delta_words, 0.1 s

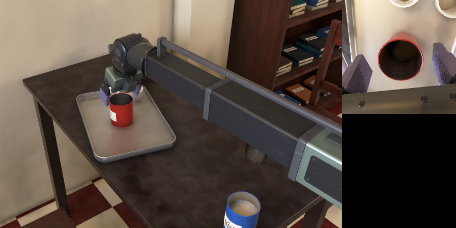R -136 630 979, -20 95 25, 79 1 61, 94. Camera 1482, 2 58 81, 100 -3 0

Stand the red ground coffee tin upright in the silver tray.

R up 27 tipaway 0
